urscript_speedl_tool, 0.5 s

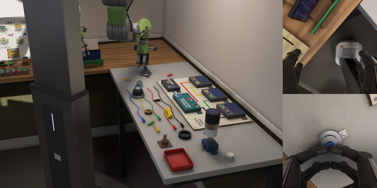R 9 757 1966, 0 100 0, -25 0 -97, 2, tips 18 -10 131, 18 7 131, -18 7 131, -18 -7 131. L -389 670 1981, 0 100 0, 82 0 -58, 126, tips 18 74 147, 18 -74 147, -18 -74 147, -18 74 147. Base. Camera 807, 0 43 90, 100 0 0

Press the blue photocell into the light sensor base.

speedl(in_tool([0.000, 0.000, 0.027, 0.00, 0.00, 0.00]), a=5) # right
rq_move(255) # right
set_thumb([0.000, 0.005, -0.003]) # right
set_index([0.000, -0.008, -0.005]) # right
set_middle([0.000, -0.008, -0.004]) # right
set_ring([0.000, 0.008, -0.004]) # right
speedl(in_tool([0.000, 0.000, 0.000, 0.00, 0.00, 0.00]), a=5) # left
rq_move(0) # left
set_thumb([0.000, 0.000, 0.000]) # left
set_index([0.000, 0.000, 0.000]) # left
set_middle([0.000, 0.000, 0.000]) # left
set_ring([0.000, 0.000, 0.000]) # left
set_base([0.000, 0.000, 0.000])
